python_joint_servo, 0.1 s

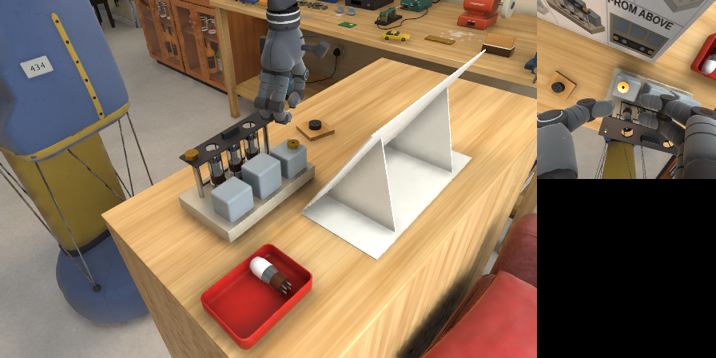R joints 139 -8 -145 84 -30 53 -91, 827 116 192, 0 -1 -100, 13 -99 1, 37, tips 0 -31 158, 15 29 160, -15 29 160. Torso joints 505. Camera 1225 -464 593, -48 60 -63, 81 58 -7
arm.servo_j([2.422, -0.132, -2.532, 1.471, -0.530, 0.931, -1.582])
arm.gripper.move(0.037)
arm.move_thumb(0.000, -0.031, 0.158)
arm.move_index(0.015, 0.029, 0.160)
arm.move_middle(-0.015, 0.029, 0.160)
torso.move(0.505)

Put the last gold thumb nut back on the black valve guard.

arm.servo_j([2.413, -0.154, -2.562, 1.472, -0.463, 0.912, -1.920])
